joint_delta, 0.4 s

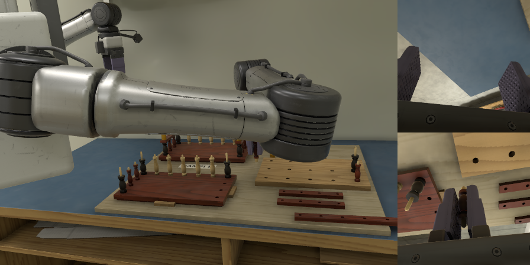R joints 77 31 -80 103 80 -96 26, 506 -107 106, 0 0 -100, 71 -71 1, 11. L joints 153 85 -127 129 111 -106 46, 321 404 293, 0 0 -100, 0 -100 0, 94. Torso joints 261. Base. Camera 24 -777 379, 43 86 -26, 88 -46 -8

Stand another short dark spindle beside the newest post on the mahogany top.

R471505493634488489627489 L500499500500500500500500 B500500500
